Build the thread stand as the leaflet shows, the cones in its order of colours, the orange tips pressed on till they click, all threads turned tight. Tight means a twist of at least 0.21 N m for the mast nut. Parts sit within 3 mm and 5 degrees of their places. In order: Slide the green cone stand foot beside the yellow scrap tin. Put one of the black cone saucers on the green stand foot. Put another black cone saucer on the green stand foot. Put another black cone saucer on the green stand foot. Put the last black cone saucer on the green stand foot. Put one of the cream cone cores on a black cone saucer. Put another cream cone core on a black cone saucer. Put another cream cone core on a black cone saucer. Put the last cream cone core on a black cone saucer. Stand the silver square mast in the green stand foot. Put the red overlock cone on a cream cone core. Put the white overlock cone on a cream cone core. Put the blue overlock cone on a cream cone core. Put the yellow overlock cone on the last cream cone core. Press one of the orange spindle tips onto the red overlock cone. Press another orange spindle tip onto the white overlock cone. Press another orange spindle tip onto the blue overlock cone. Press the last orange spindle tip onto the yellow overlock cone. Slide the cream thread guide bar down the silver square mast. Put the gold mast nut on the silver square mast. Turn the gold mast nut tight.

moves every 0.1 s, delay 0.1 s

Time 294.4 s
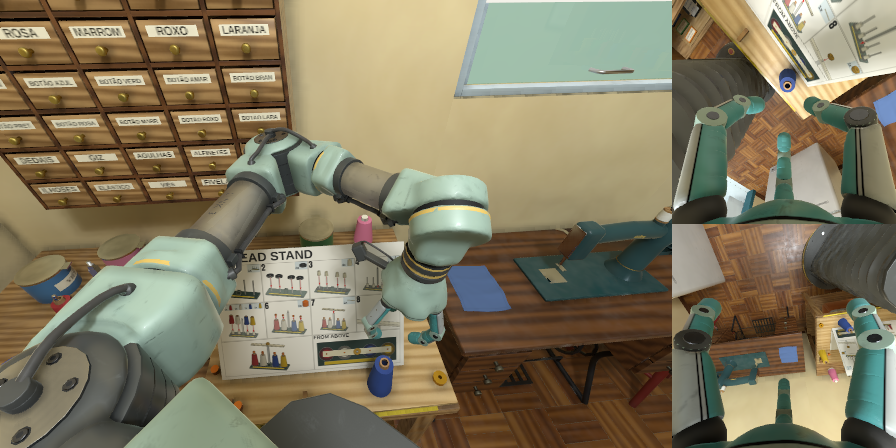C540 R614532247500600500417500556142t500418647i571541647m429541647e622505184 L525608312490599503508497600052t500534646i529483646m471483646e476554354

L499565499
L498559499
L499547499
L498535500
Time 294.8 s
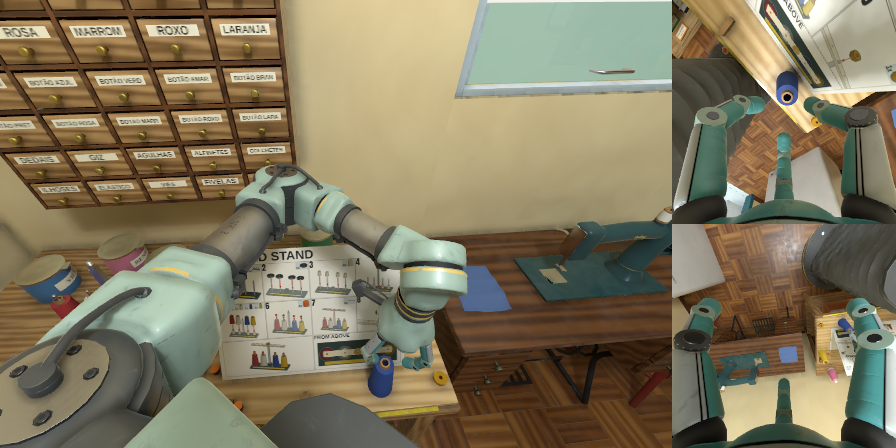C540 R614532247500600500417500556142t500418647i571541647m429541647e622505184 L525630312490599503508498600052t500534646i529483646m471483646e476569353

L498520500
hold
hold
hold
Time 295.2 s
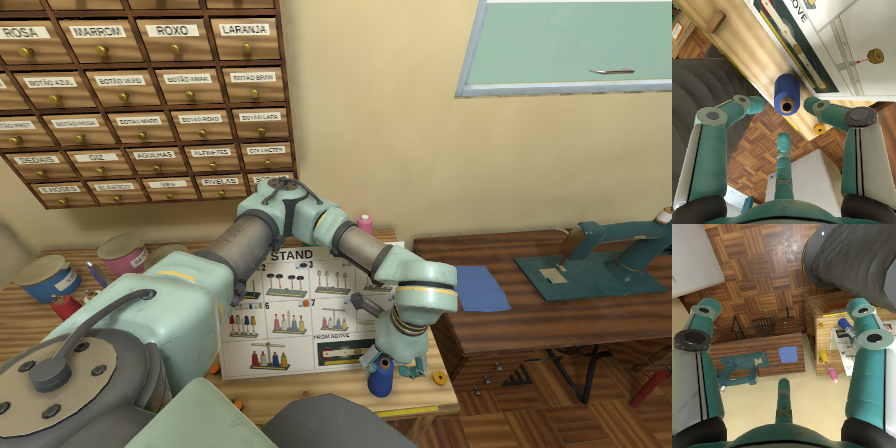C540 R614532247500600500417500556142t500418647i571541647m429541647e622505184 L525637312490599503508497600052t500534646i529483646m471483646e474575352

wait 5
L498500500
L497500501
hold
L498499500
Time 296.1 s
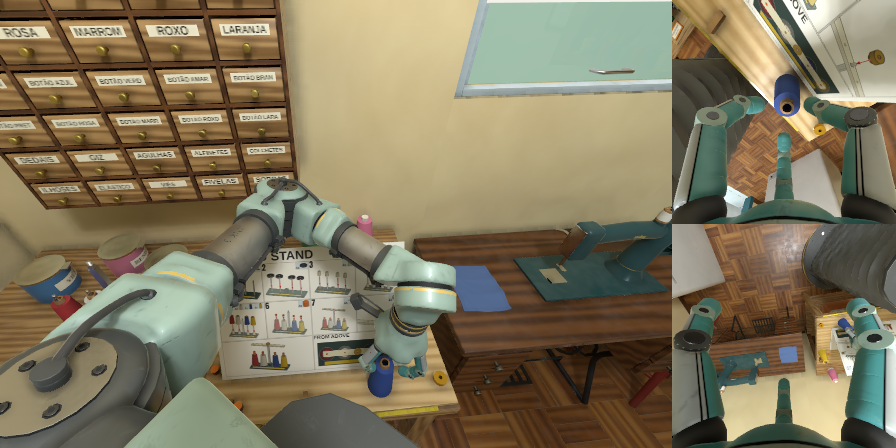C540 R614532247500600500417500556142t500418647i571541647m429541647e622505184 L525637312490599504508497600052t500534646i529483646m471483646e474575352

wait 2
L499503501
L499509502
L498514502
L498518502
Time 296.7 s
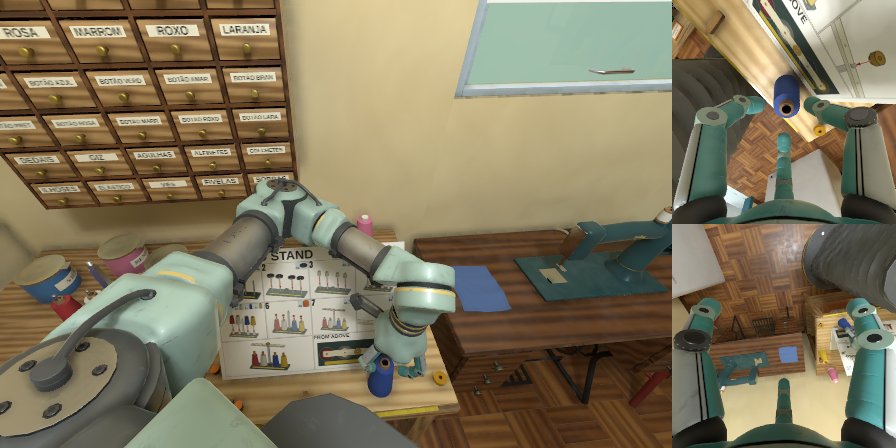C540 R614532247500600500417500556142t500418647i571541647m429541647e622505184 L525638313490599503508497600052t500534646i529483646m471483646e474576352

L498518502
L498517501
L499514500
L499511500
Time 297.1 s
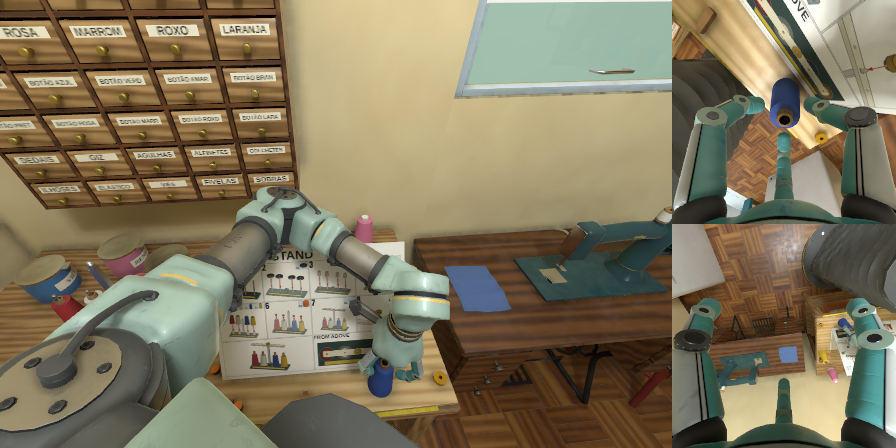C540 R614532247500600500417500556142t500418647i571541647m429541647e622505184 L525644313490599503508497600052t500534646i529483646m471483646e473580351

L499507500
hold
hold
hold
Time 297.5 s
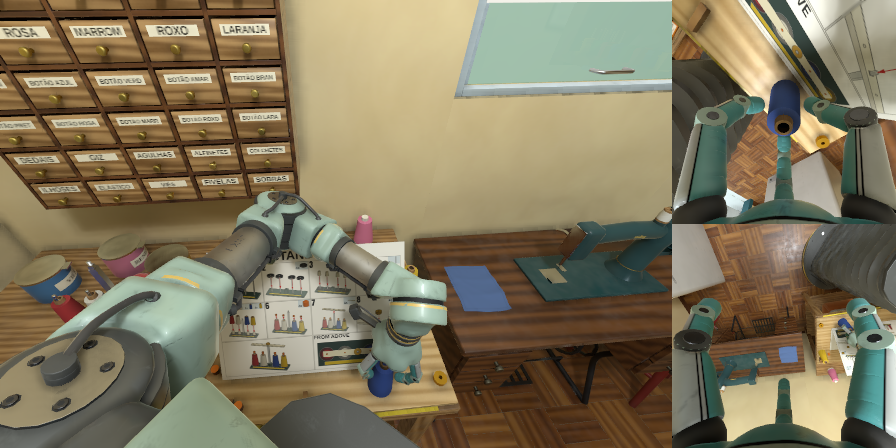C540 R614532247500600500417500556142t500418647i571541647m429541647e622505184 L525647314490599503508497600052t500534646i529483646m471483646e472581350

hold
Lt500496500i496502500m504502500
hold
Lt500496500i496502500
Lt500496500i496502500m504502500
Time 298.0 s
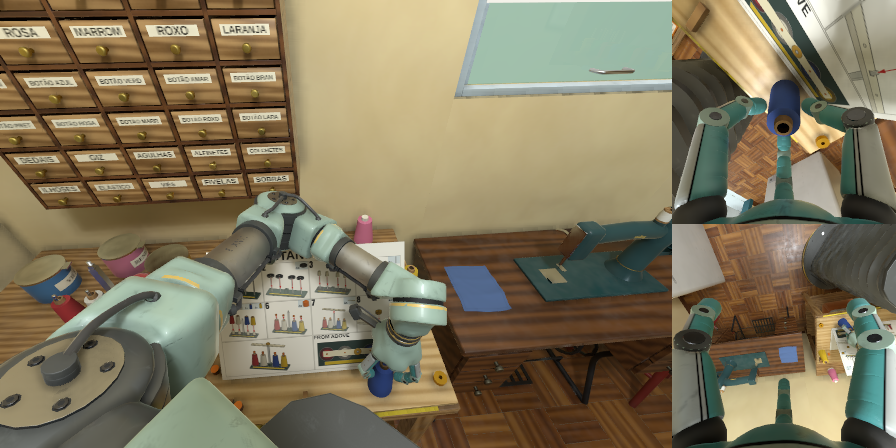C540 R614532247500600500417500556142t500418647i571541647m429541647e622505184 L525647314490599504508497600045t500531646i526485646m474485646e472582350

Lt500496500i496502500m504502500
Lt500496500i496502500m504502500
Lt500496500i496502500m504502500
L498499499500500501500t500496500i499501500m499500500
Lt500496498i494504497m507504497
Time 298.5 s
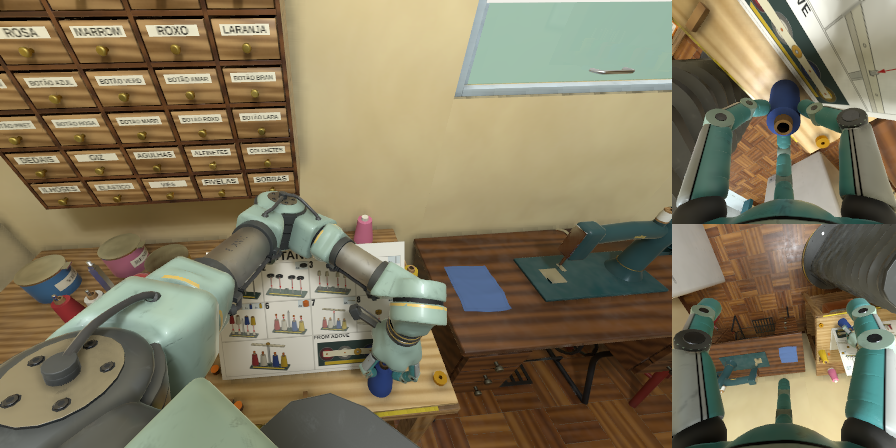C540 R614532247500600500417500556142t500418647i571541647m429541647e622505184 L525647314491599504508497600037t500526646i522487647m477486647e472581350

Lt500490496i486508494m514508494
Lt500488495i483510492m518510492
Lt500491496i487507494m513508494
hold
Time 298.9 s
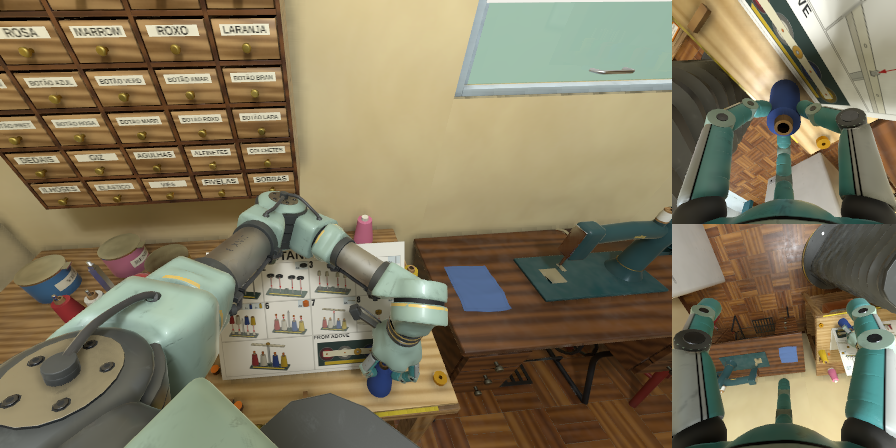C540 R614532247500600500417500556142t500418647i571541647m429541647e622505184 L525647313490599503508497600034t500525646i521488646m478487646e473581350

hold
hold
hold
L499485500
L499471500
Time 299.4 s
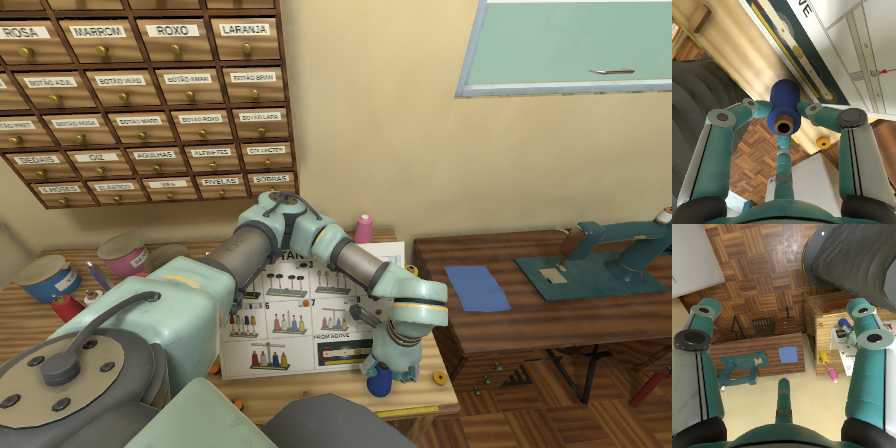C540 R614532247500600500417500556142t500418647i571541647m429541647e622505184 L525647313490599503508497600034t500525646i521488646m478488646e473581350

L499452500500498499500
L498440499
L498432499500497500500t500489496i486508494m515508494
L497428499500497500500t500487495i485509492m517509492
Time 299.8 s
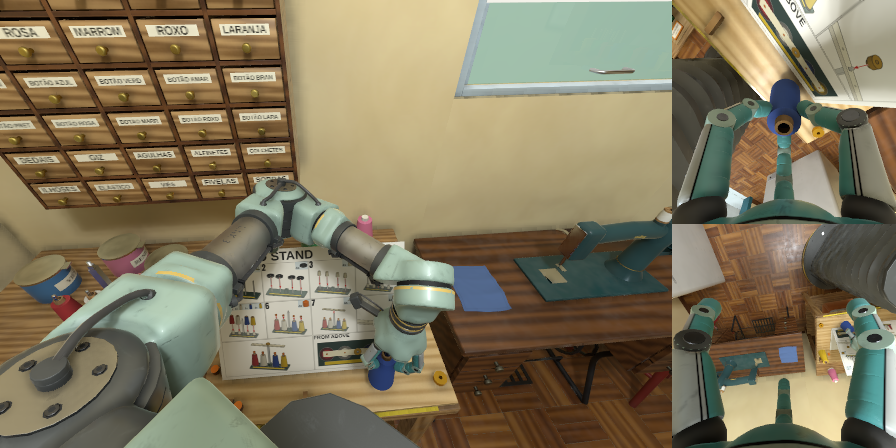C540 R614532247500600500417500556142t500418647i571541647m429541647e622505184 L525635313490599503507497600034t500525646i521488646m478488646e474574352

L494426500500497500500t500486494i483510491m518510491
L488427502500497500500
L476432506500497501500m518511491
L464439509500497501500
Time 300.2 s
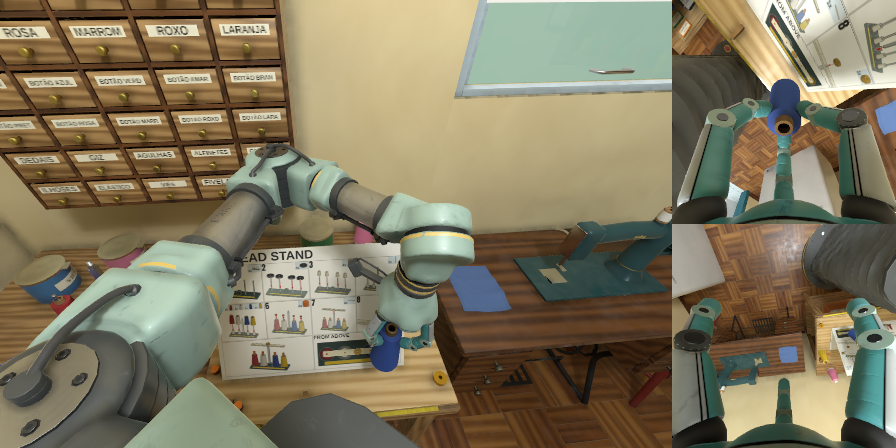C540 R614532247500600500417500556142t500418647i571541647m429541647e622505184 L524612314491599503504497600033t500525646i521488646m478487646e474559354

L450452514500496500500
L440464517500496500500
L433476519500496500500
L430484519500496501500
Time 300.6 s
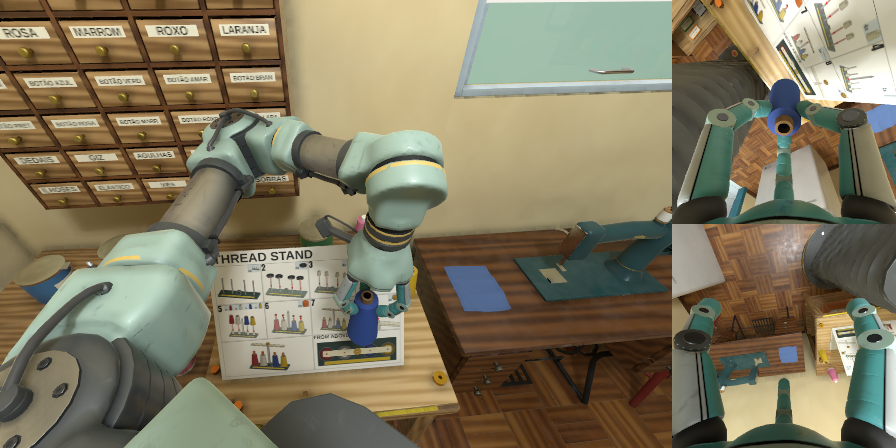C540 R614533247500600500417500556142t500418647i571541647m429541647e622505184 L510595318490599503500497600033t500525646i521488646m478487646e458547355

L428489519500496501500
L429490519500497500500
L428491519500497500500
L429490520500497500500
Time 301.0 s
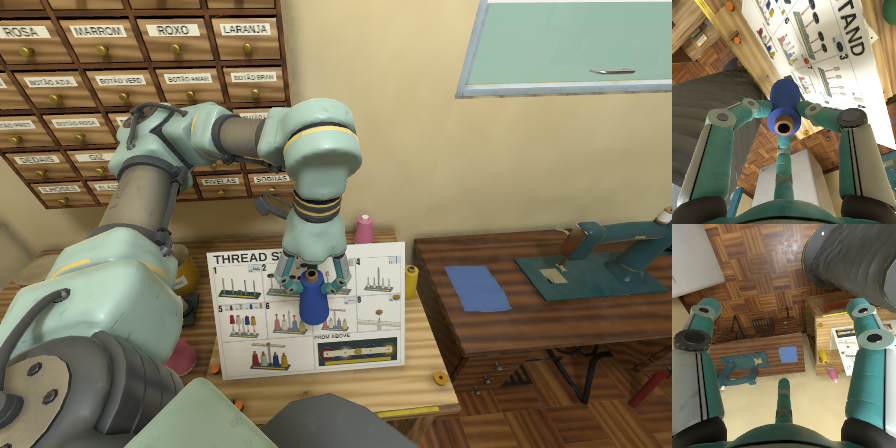C540 R614532247500600500417500556142t500418647i571541647m429541647e622505184 L488591324490599503496497600033t500525646i521488646m478487646e430544350

L429491520500497501500
L429491520500497501500
L429491519500497501500
L429490519500497501500
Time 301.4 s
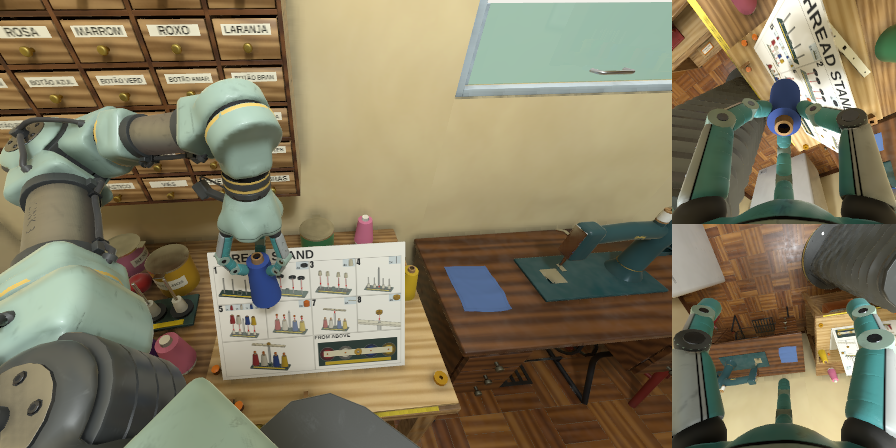C540 R614532247500600500417500556142t500418647i571541647m429541647e623505184 L465588332490600502492497600033t500525646i521488646m478487646e403546336

L429490519500497501500i482509492
L430491519500497500500
L430492519500496500500
L430491520
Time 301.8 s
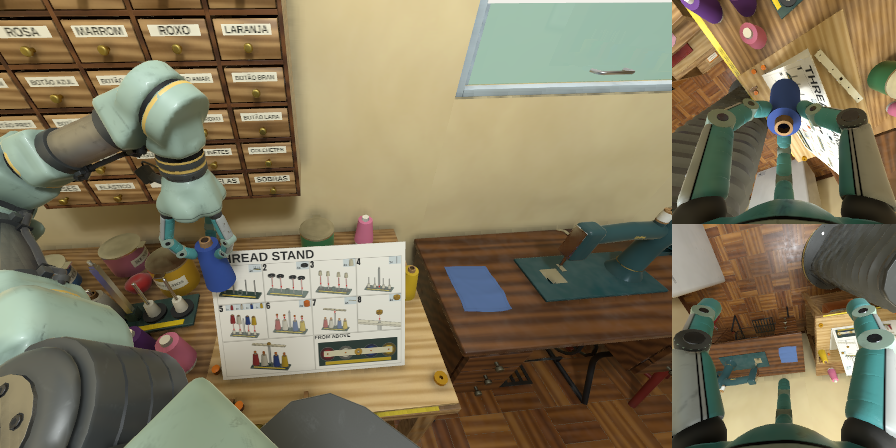C540 R614532247500600500417500556142t500418647i571541647m429541647e623505185 L442585338490600501489498599033t500525646i520488646m478488646e385552319

Re500500501 L429490520501496501500e474490453
L429489520e479479455
L429489520501497502500e482475458
L429489520501497502500e488471465
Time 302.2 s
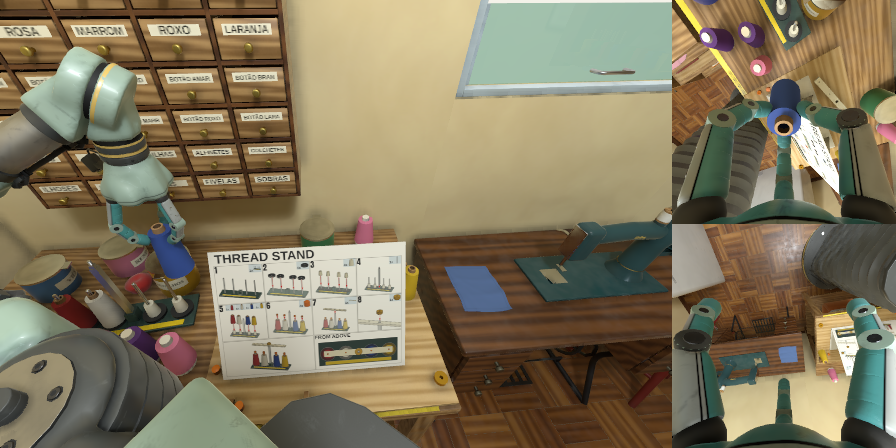C540 R615532247500600500417500556142t500418647i571541647m429541647e623505185 L419583345491600500485498599033t500525646i520488646m478488646e376552302

L429492521501496501500e492470470
L430496521501496501500e495473476
L434508520501496501500e497484484
L439523518501496501500
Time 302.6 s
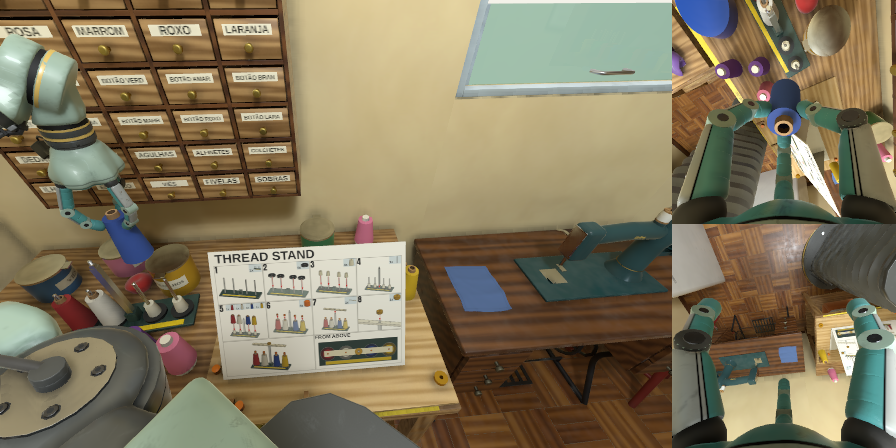C540 R615532247500600500417500556142t500418647i571541647m429541647e623505185 L396581352491600500481498598033t500525646i520488646m478488646e372543292

L452542513501496501500
L467555509501496500500
L483560505501497500500
L493558502501497500500e498525500
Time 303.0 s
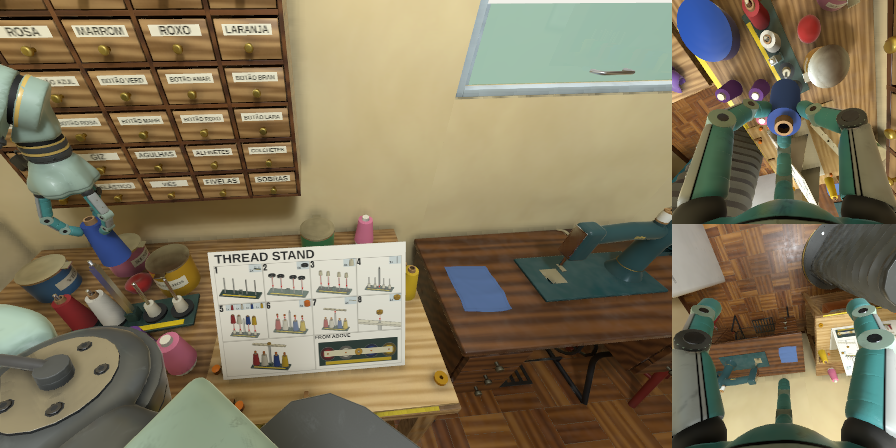C540 R615532247500600500417500556142t500418647i571541647m429541647e623505185 L379592357490600500477498597033t500525646i520488646m478488646e371545289

L499548500e498522499
L501536499e499517499
L501520498e499510499
hold
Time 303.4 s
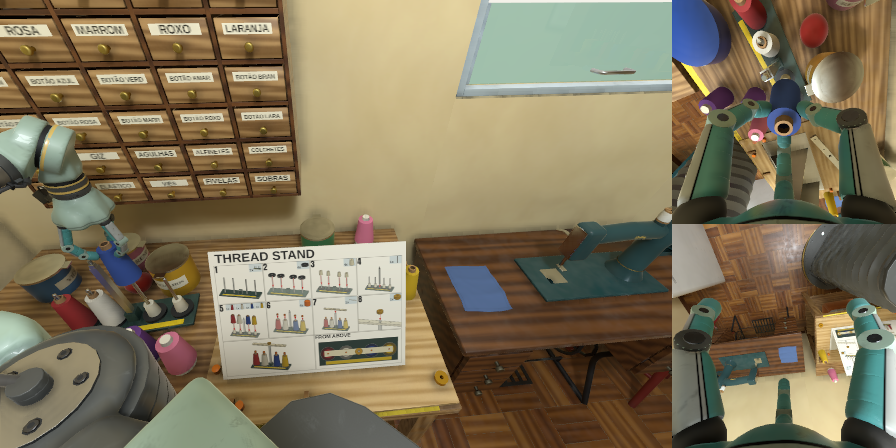C540 R615532247500600500417500556142t500418647i571541647m429541647e623505185 L377609358490600500474497597033t500525646i520488646m478488646e371552288

hold
hold
hold
hold
hold
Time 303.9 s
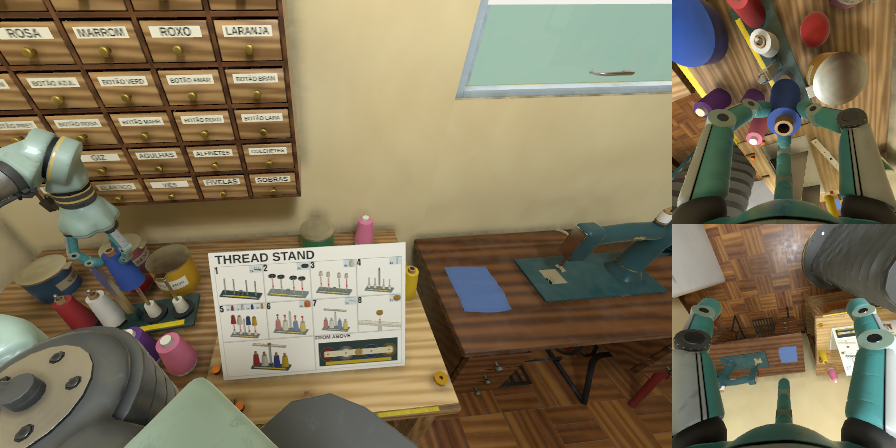C540 R615533247500600500417500556142t500418647i571541647m429541647e623505185 L377612358490600500474497597033t500525646i520488646m478488646e370554288

hold
L501498499
L502498498
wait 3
L501506497
L501515497499500500500
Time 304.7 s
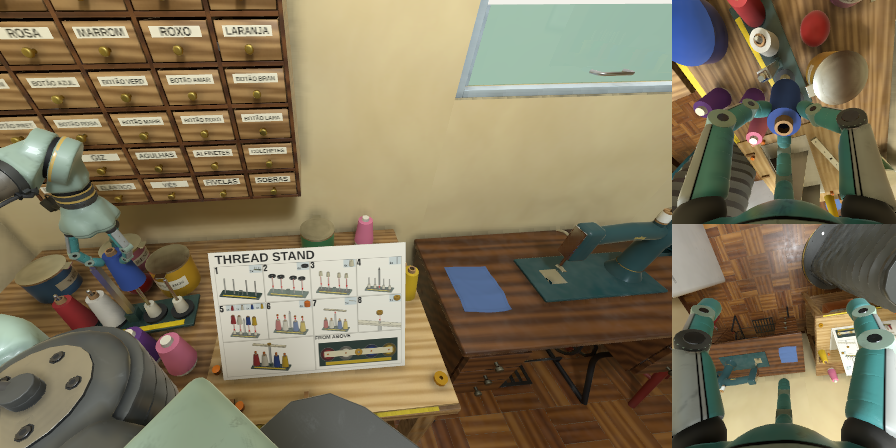C540 R615533247500600500417500556142t500418647i571541647m429541647e623505185 L377612357490600500474497597033t500525646i520488646m478488646e370554288

L501525497
L500532498
L500539498e501513502
L500543498e502517505
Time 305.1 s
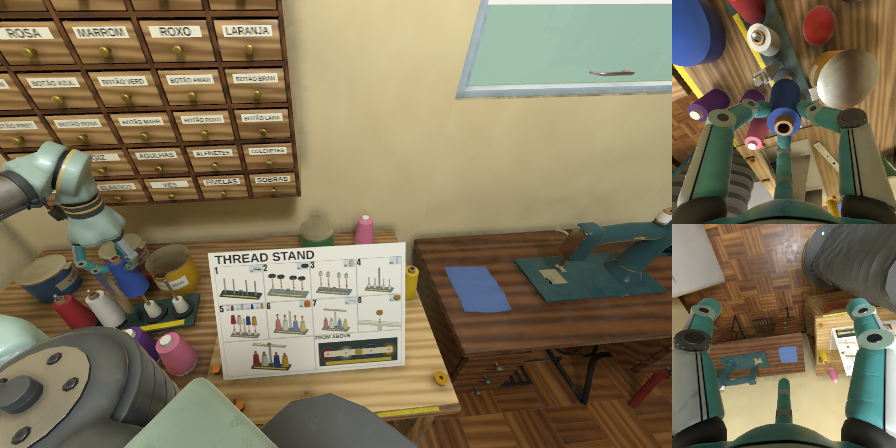C540 R615533247500600500417500556142t500418647i571541647m429541647e623505185 L377620357490600499474498597033t500525646i520488646m478488646e370555288

L500544498
L500541498
L500536498
L501530498
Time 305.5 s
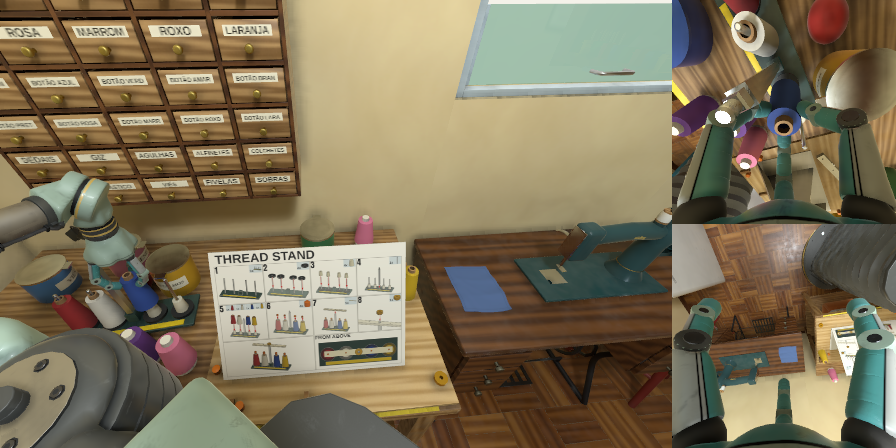C540 R615533247500600500417500556142t500418647i571541647m429541647e623505185 L377634357490600499474498597033t500525646i520488646m478488646e371560290

L501523498
L500516498
L500509499
hold
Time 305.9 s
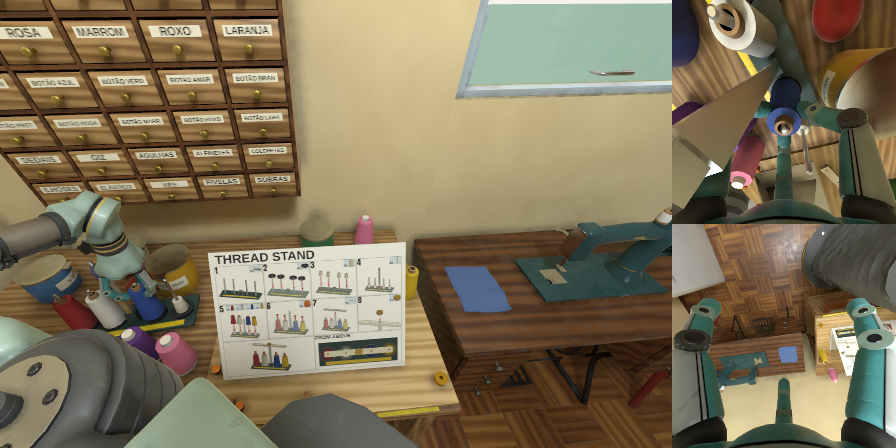C540 R615533247500600500417500556142t500418647i571541647m429541647e623505185 L377643357490600499474498597033t500525646i520488646m478488646e372562291

hold
hold
hold
Lt500493498i491505496m510506496
L500497498t500501500i499500500m501500500
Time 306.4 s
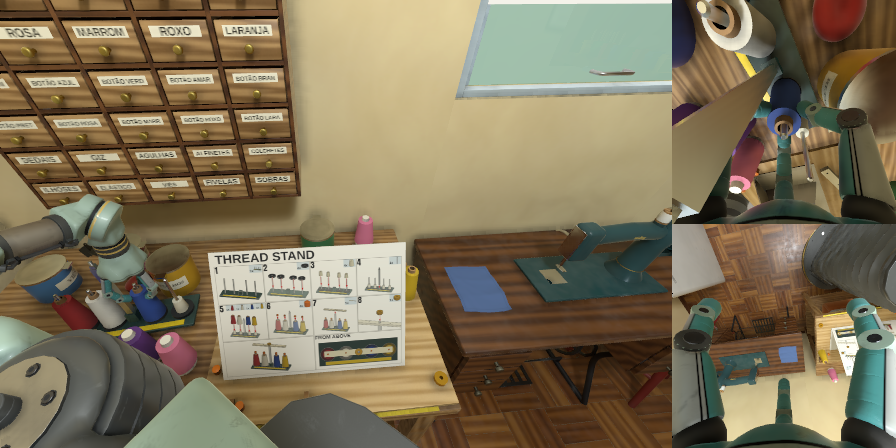C540 R615533247500600500417500556142t500418647i571541647m429541647e623505185 L377645357490600499474498597033t500525646i520488646m478488646e372562292

L500496498t500502500i501499500m499499500
L501494498t500502500i502499500m498499500
L501484498t500503500i503498500m497498500e499499498
L501470499t500506500i507496500m495497500e498494496
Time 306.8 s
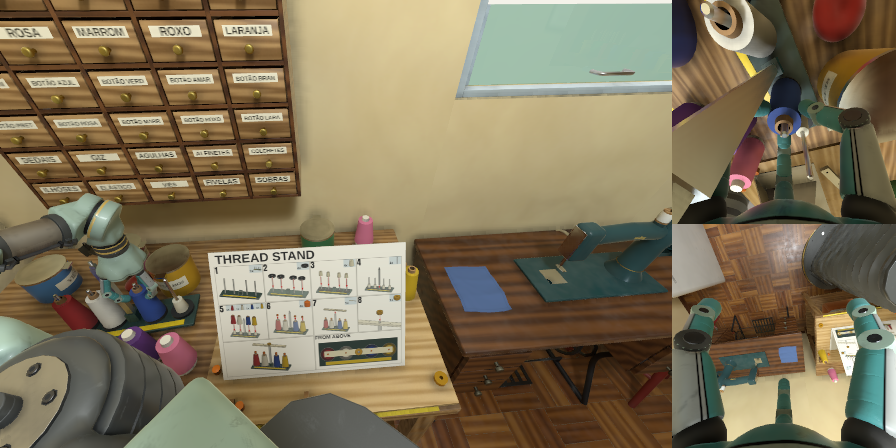C540 R615533247500600500417500556142t500418647i571541647m429541647e623505185 L377644357490600499474498597038t500528646i522487646m476486646e372562291

L500454499m495497500e497490493
L500441499e497485494
L503433499e497481495
L508430499e499479499
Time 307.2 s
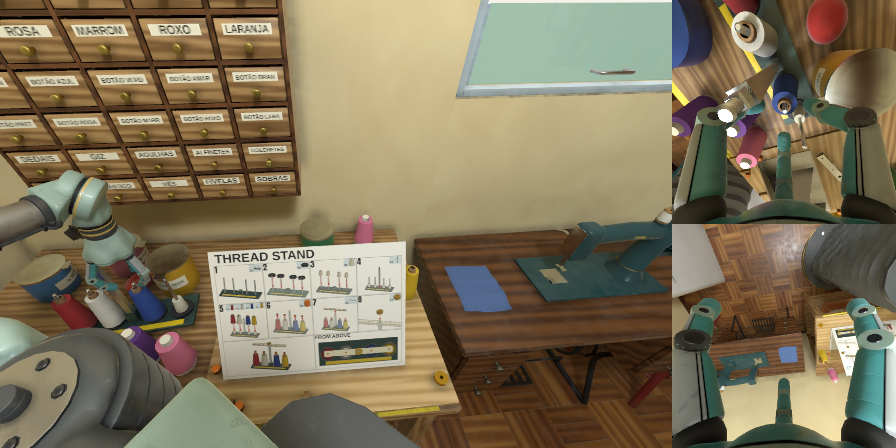C540 R615532247500600500417500556142t500418647i571541647m429541647e623505185 L377626357490600500474498597051t500533646i529483646m471484647e371557288

Re501499501 L520432500e502479506
L533438502t500501501e504482512
L549453504499500499500
L560467505
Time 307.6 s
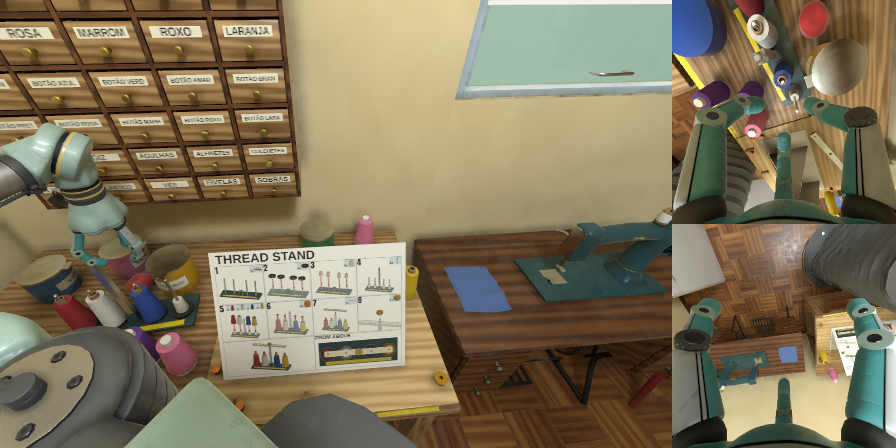C540 R615533247500600500417500556142t500418647i571541647m429541647e623505185 L384608358490600500474498597052t500534646i529483646m471483647e371553289

L568481506499501498500
L571490506
L572496506500501498500
L573498506500501498500
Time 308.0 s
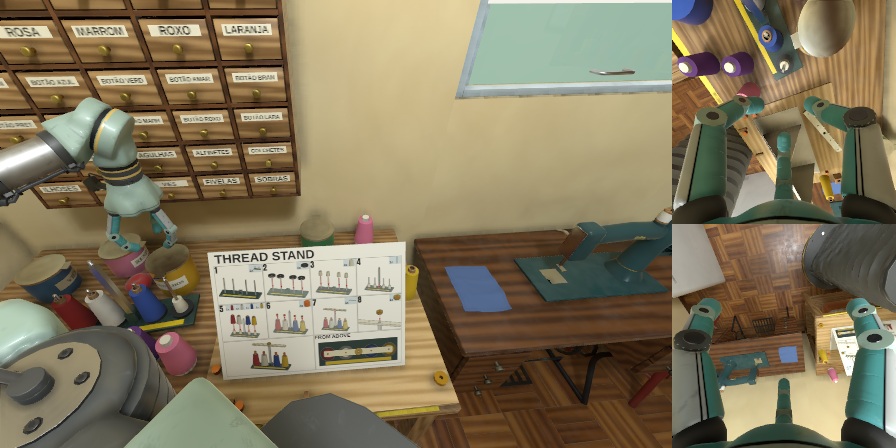C540 R615532247500600500417500556142t500418647i571541647m429541647e623505185 L406602360492600499475499597052t500534647i529483646m471483647e374551299

L573498506
L573498506500501498500
L573498506
L573498506500501498500
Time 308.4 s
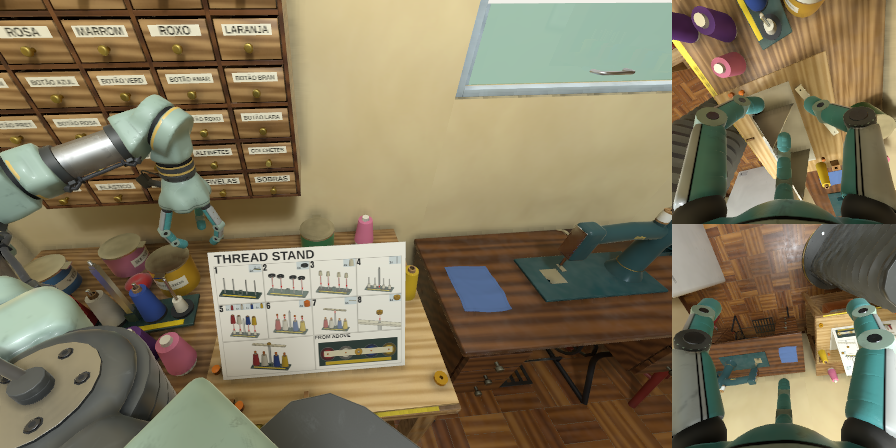C540 R615532247500600500417500556142t500418647i571541647m429541647e623505185 L429602363493600499476499597052t500534647i529483646m471483647e381552313

L573498506
L573498505
Re500500502 L572499505500501499500e550502546
L572499506500502498500
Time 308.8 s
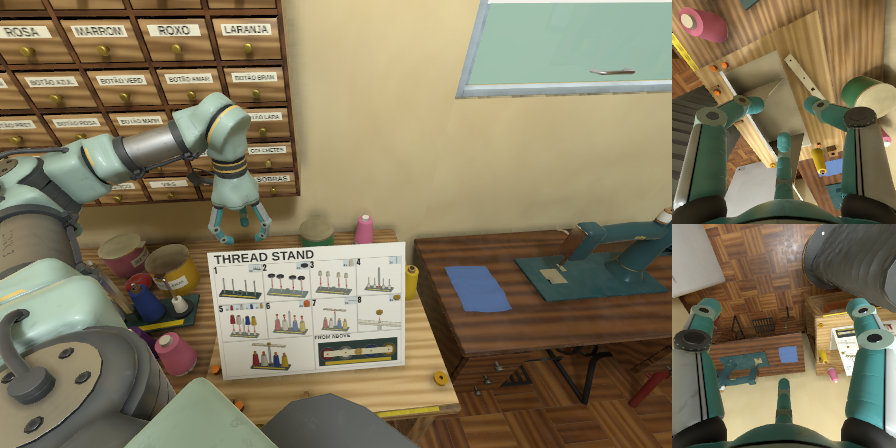C540 R614532247500600500417500556142t500418647i571541647m429541647e623505184 L453602365494600499477499597052t500534647i529483646m471483647e394554329

L572498506
L573498506
L573498506501501499500
L573498506501501498500
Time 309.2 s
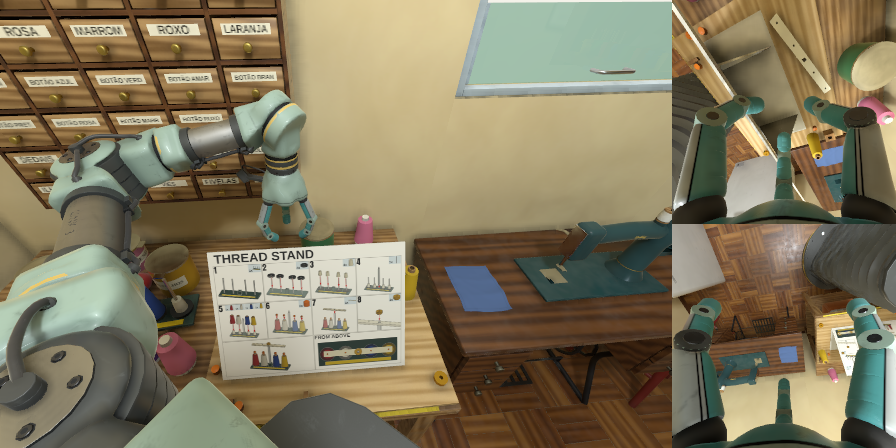C540 R614532247500600500417500556142t500418647i571541647m429541647e622505184 L477601368496600499478500598052t500534647i529483646m471483647e412555343

L572498507
L572498506
L572499506500501498500
L572499506
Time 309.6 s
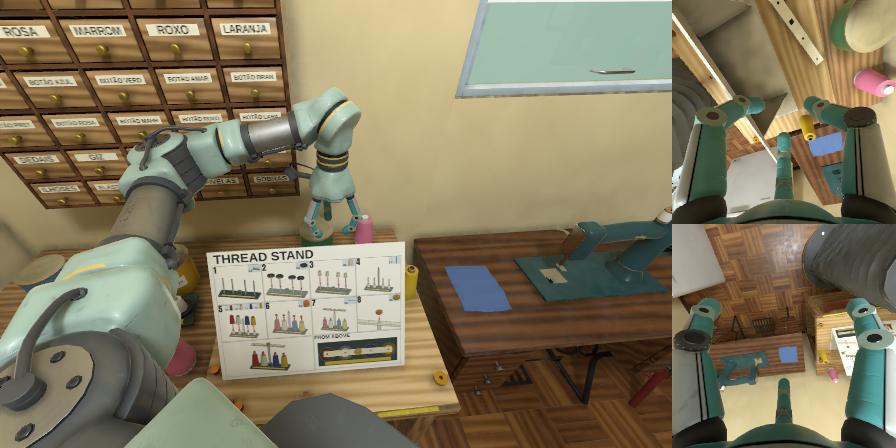C540 R614532247500600500417500556142t500418647i571541647m429541647e622505184 L503601370497600499479500598052t500534647i529483646m471483647e438555353

L572499506501501498500
L572499506501501498500
L571502506501501498500
L570507506501502498500
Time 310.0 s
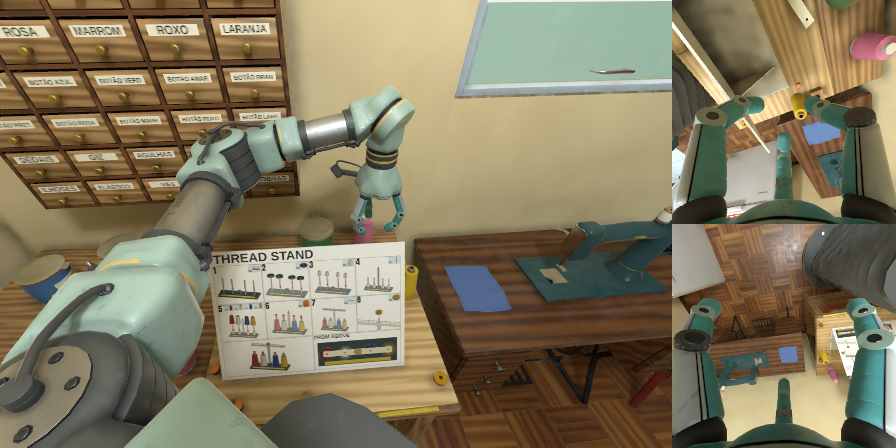C540 R614532247500600500417500556142t500418647i571541647m429541647e622505184 L527601373499600499480500598052t500534647i529483646m471483647e461555355

L565519506
L557533505
L543549504
L528559502
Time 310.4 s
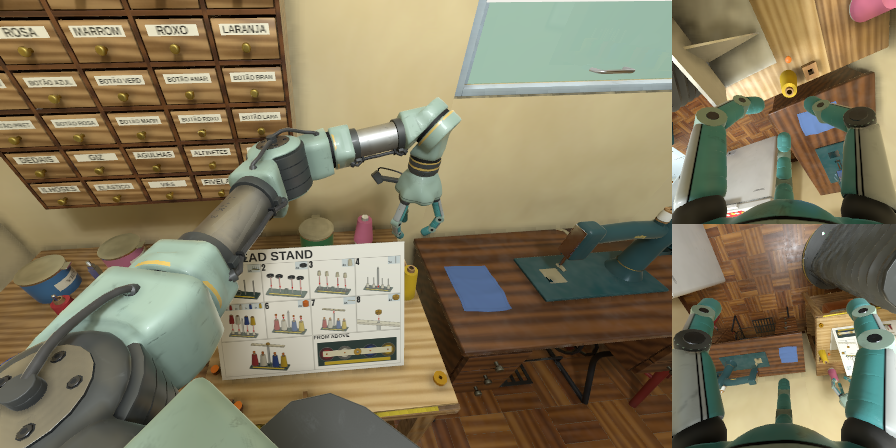C540 R614532247500600500417500556142t500418647i571541647m429541647e622505184 L545608375499600500482500598052t500534647i529483646m471483647e476556353

L514562501
L505559500
L500548500
L498536499
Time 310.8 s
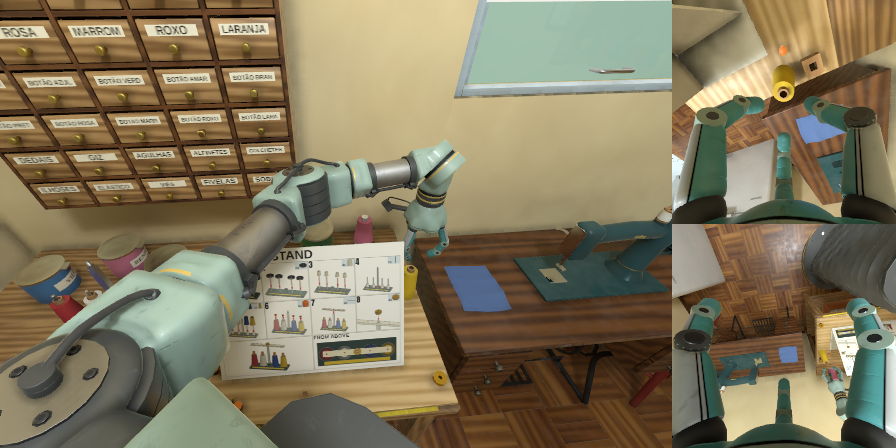C540 R614532246500600500417500556142t500418647i571541647m429541647e622505184 L551628376500600500482500598052t500534647i529483646m471483647e485568350

L498521499
hold
hold
hold
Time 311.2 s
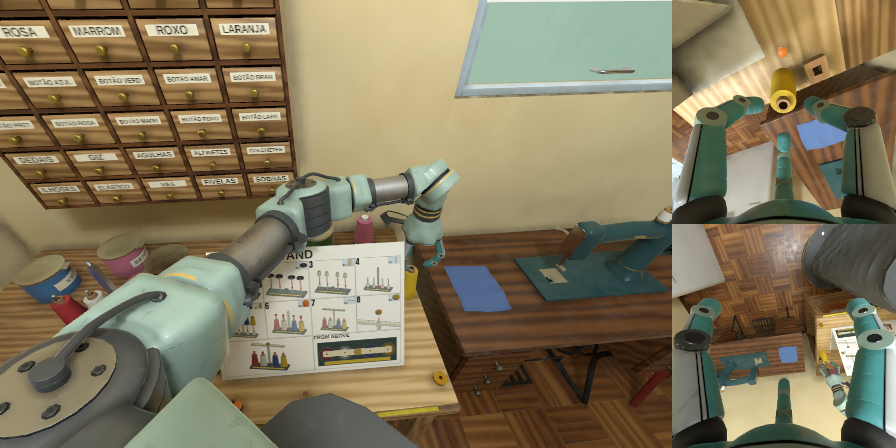C540 R614532246500600500417500556142t500418647i571541647m429541647e622505184 L551636375500600500482500598052t500534647i529483646m471483647e485574349

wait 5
L497499500
hold
L497499500
hold
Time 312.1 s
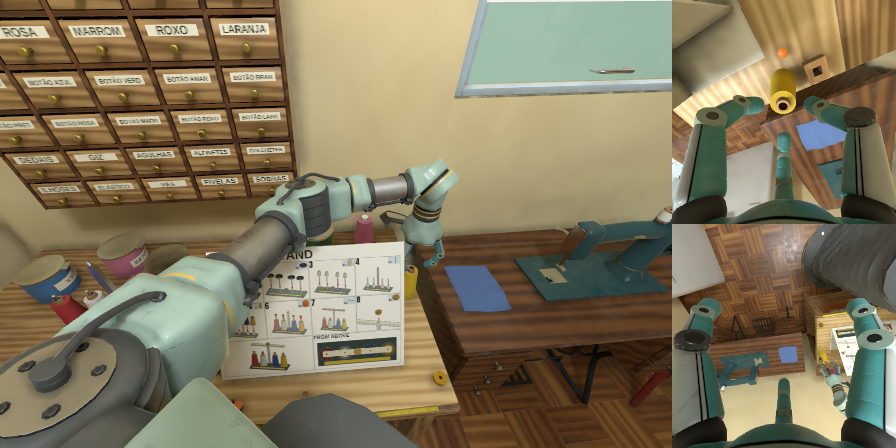C540 R614532246500600500417500556142t500418647i571541647m429541647e622505184 L551636376500600500482500598052t500534647i529483646m471483647e485574349

hold
L498504499
L497509499e502511496
L497515499
L497518499
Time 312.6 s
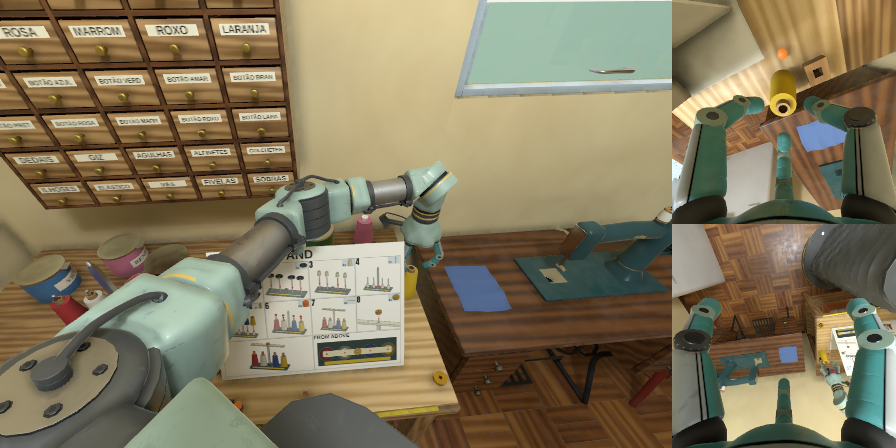C540 R614532246500600500417500556142t500418647i571541647m429541647e622505184 L550638376500600500482500598052t500534647i529483646m471483647e485575349

L498518499
L498518499
L498515499
L498512499
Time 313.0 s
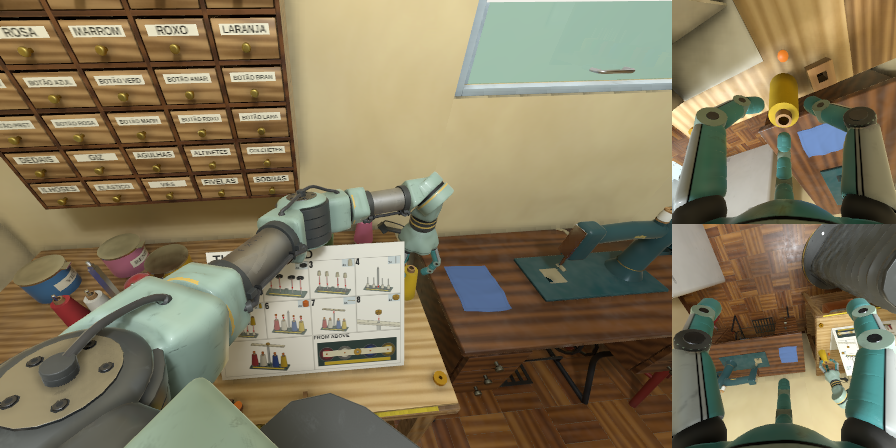C540 R614532246500600500417500556142t500418647i571541647m429541647e622505184 L550645376500600500482500598052t500534647i529483646m471483647e485580347

hold
L499502499
hold
hold
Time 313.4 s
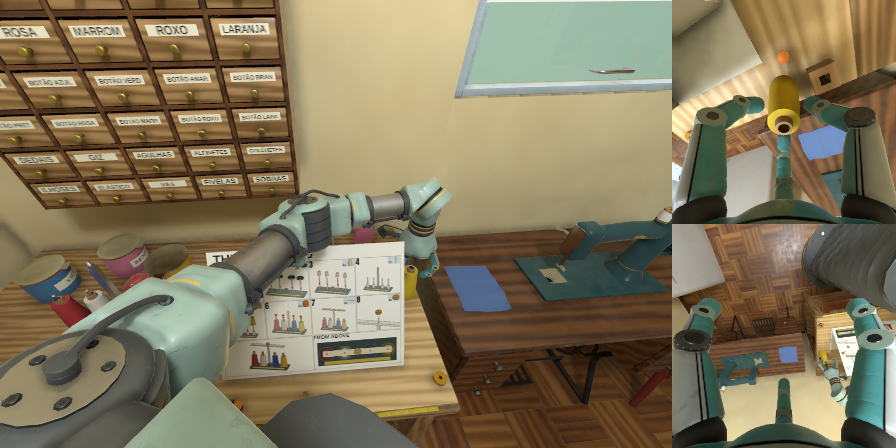C540 R614532246500600500417500556142t500418647i571541647m429541647e622505184 L550647376500600500482500598052t500534647i529483646m471483647e485581347

hold
Lt500494500i496503500m504502500
hold
Lt500494500m504502500
Lt500494500i496502500m504502500
Lt500494500i496502500m504502500
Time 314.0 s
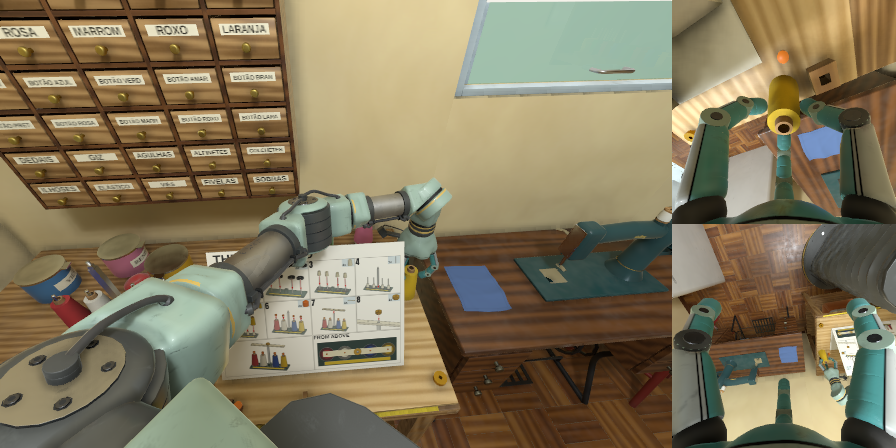C540 R614532246500600500417500556142t500418647i571541647m429541647e622505184 L550647376500600500482500598043t500529647i526485646m474485647e486581347

Lt500494500i496502500m504502500
Li496502500m500501500
Lt500500499i496502500m499500500
Lt500495498i496503498m506504498
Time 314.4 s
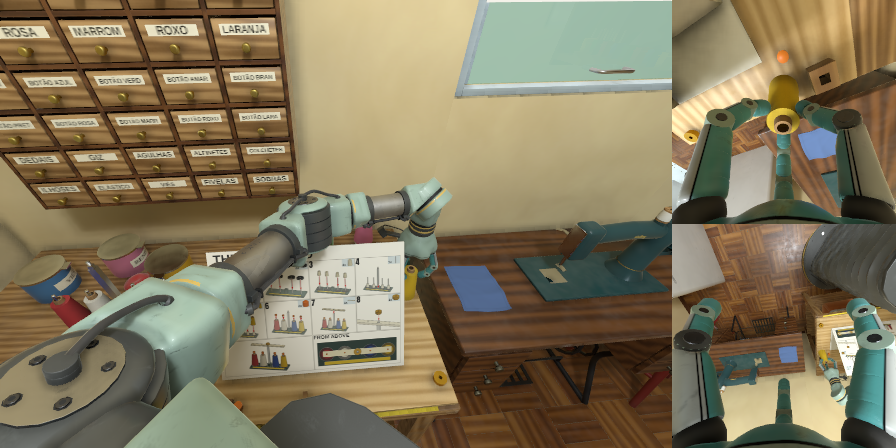C540 R614532246500600500417500556142t500418647i571541647m429541647e622505184 L550646376500600500482500598036t500524648i522487647m476486647e486581347

Lt500489495i490506495m514508494
Lt500487495i488508494m517509493
Lm515509493
Lm514509494
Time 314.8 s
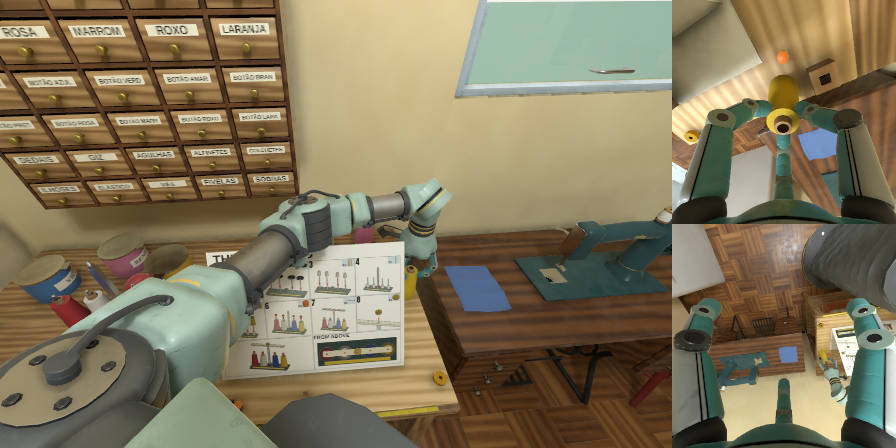C540 R614532246500600500417500556142t500418647i571541647m429541647e622505184 L550647376500600500482500598033t500523646i521488646m477486646e485581347

Li487507494
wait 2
L498486499
L498471500
L498453500
L498442500499500500500
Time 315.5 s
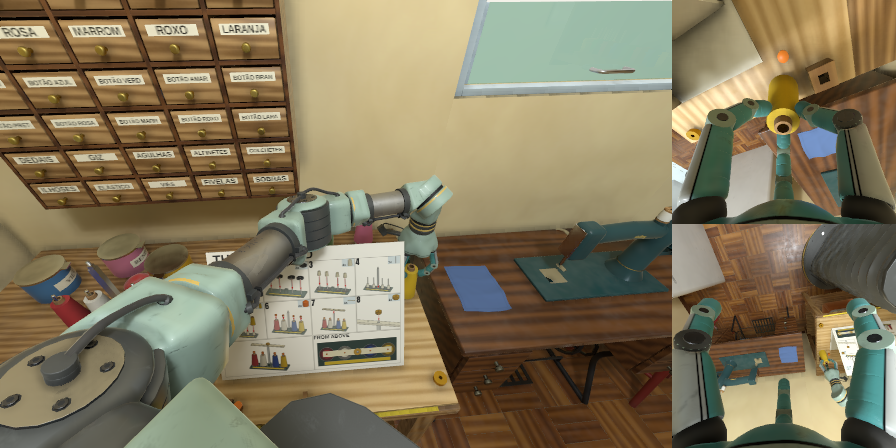C540 R614532246500600500417500556142t500418647i571541647m429541647e622505184 L550643375500600500482500598033t500523646i521488646m477486646e485579347

L496434499t500487495i485507493m515510493
L492430499t500485494i483508492m517512492
L481432497t500484493i482510491m519513490
L469438497
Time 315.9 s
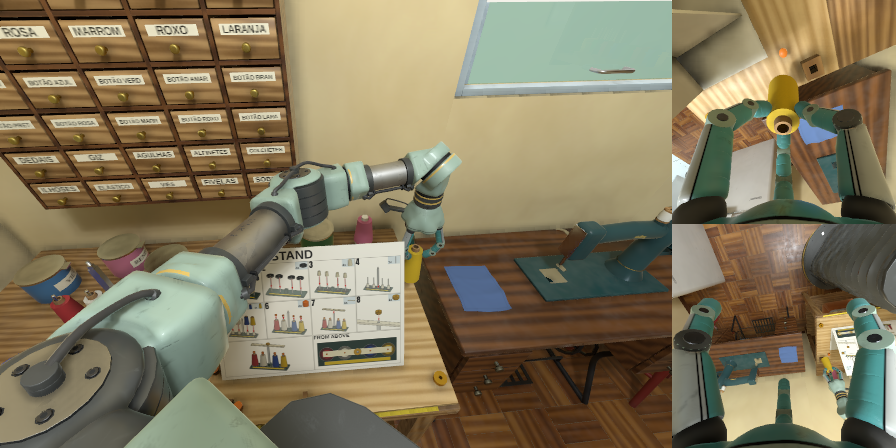C540 R614532246500600500417500556142t500418647i571541647m429541647e622505184 L550624376500600500482500598033t500522646i521488646m477486646e483567351

L453451495
L441464494
L432479494
L428490493e434501503
